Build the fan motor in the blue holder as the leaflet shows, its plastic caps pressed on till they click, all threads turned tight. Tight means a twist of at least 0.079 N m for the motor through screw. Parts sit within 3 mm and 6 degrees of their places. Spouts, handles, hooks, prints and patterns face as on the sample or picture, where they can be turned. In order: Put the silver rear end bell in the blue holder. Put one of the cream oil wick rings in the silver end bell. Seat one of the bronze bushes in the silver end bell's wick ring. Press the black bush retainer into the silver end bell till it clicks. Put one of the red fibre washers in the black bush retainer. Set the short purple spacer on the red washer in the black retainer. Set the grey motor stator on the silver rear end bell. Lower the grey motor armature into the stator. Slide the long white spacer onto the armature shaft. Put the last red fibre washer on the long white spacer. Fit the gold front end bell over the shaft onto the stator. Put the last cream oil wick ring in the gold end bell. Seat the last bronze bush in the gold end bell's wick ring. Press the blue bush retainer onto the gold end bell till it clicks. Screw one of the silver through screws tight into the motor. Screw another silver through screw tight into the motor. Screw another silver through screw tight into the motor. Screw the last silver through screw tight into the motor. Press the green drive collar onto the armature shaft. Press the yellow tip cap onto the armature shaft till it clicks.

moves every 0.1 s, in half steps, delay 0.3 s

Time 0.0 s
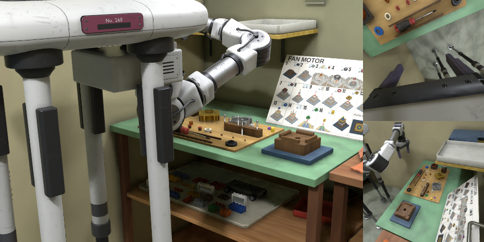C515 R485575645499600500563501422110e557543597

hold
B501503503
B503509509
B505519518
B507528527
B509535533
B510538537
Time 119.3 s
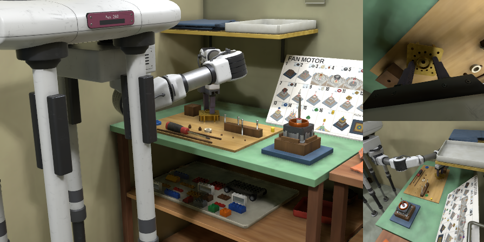C515 R528624718500600500536500407047e543561629

R502490499500500500490
R502474496500500500490
R512454483502502499500
R525442463503508498500
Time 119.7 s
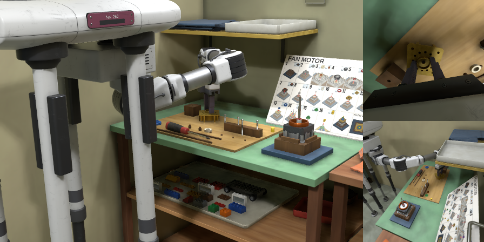C515 R528624718500600500536500407034e543561629

R540438441505514496500
R548434425503516498500
R555438414498518501500
R556442409496518505500
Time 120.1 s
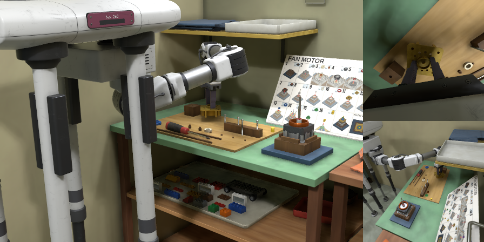C515 R532615713502600501533501406034e545555621

R558448408495518506500e511468416
R559454406497518502500
R559456406497520500500
R561458405498520501500
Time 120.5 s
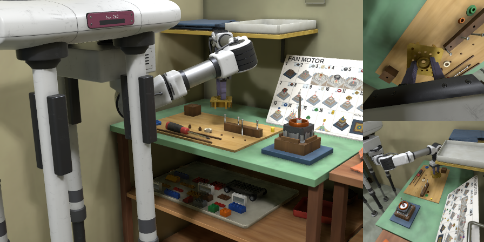C515 R543603697501600501521501402034e549549603

R561456405498518501500
R561458405500518500500
R561458405499518498500
R562458407500518500500
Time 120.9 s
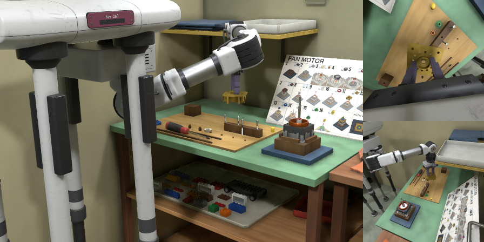C515 R553595680500600500510500400034e549545590

R562458407500518500500
R561458405500518500500
R561458405498520501500
R559458406498520501500e475482448
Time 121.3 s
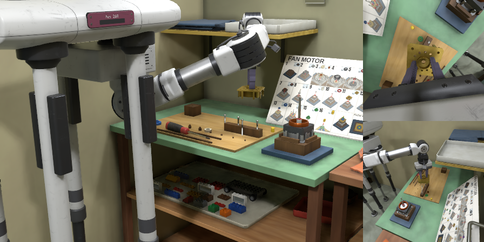C515 R566586661500600500497500400034e547542573

R561462405500518500500
R562468404499518498500
R564480403499518498500
R562494407500518500500
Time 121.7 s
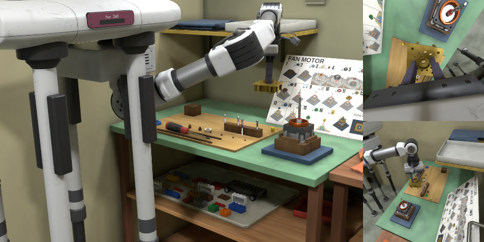C515 R578578643499600500484500401034e543540561

R553510419500516500500e495522464
R541528438500514500500e500528470
R525540463499510498500
R511542484499506498500
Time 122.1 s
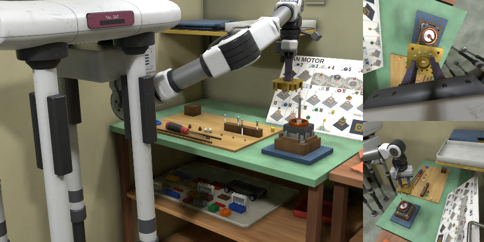C515 R591574623500600500472500404034e540539552

R500530497
R498514501
hold
hold
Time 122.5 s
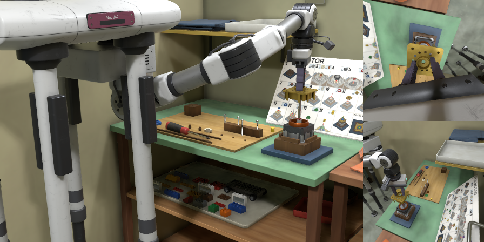C515 R597581614500600500465500407034e540545547

R500500500
R500502500
R502504499
R503506498
R504506499
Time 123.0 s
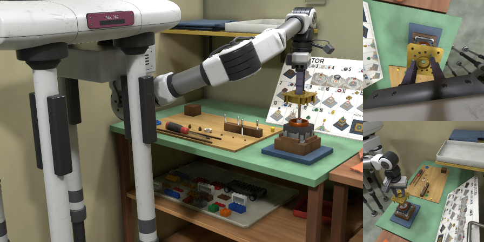C515 R597582614500600500465500406034e540545546

R503508500
R500510500
R500512500
R500512500
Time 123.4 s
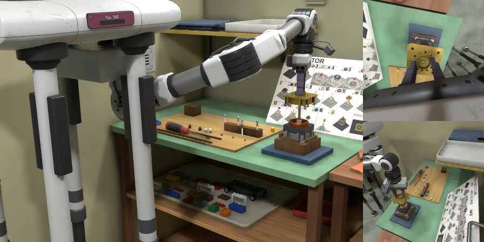C515 R597584614500600500465500406034e540546546

R500512500
R500512500
R500512500
R500512500
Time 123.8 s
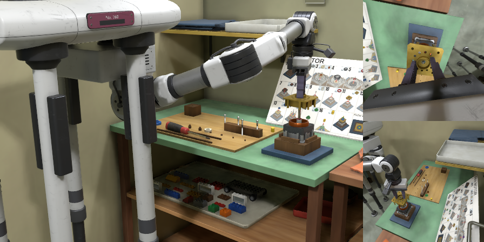C515 R597586614500600500465500406034e540547546

R500512500
R500512500
R500512500
R500512500
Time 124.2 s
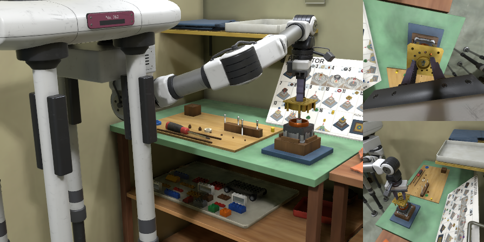C515 R597588614500600500465500406034e541548545

R500510500
R500512500
R500512500
R500512500
